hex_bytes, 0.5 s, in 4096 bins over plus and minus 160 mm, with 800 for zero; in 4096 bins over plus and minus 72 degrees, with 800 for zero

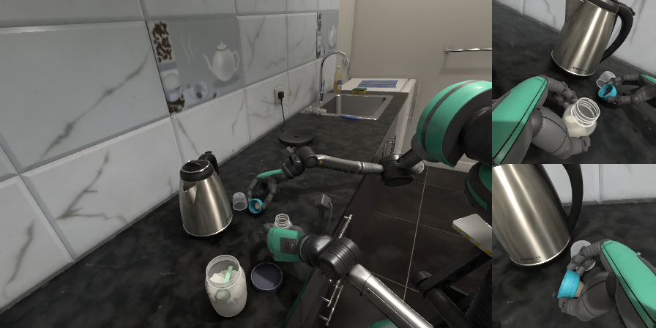R -18 499 655, -45 69 -57, -78 0 62, 40, tips 15 19 124, 24 73 125, 6 73 126, -10 43 56, -22 41 51. L 46 476 499, 9 53 84, 99 -1 -11, 45, tips 15 -15 124, 23 -76 126, 6 -75 125, -10 -42 56, -22 -42 51. Camera 1390, -5 47 88, 99 11 0

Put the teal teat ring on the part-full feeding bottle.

A6C71C5D78927B9A96BE8800800800800800800800800800800800800800800800800800800800800800AEC800800800800800800800800800800800800800800800
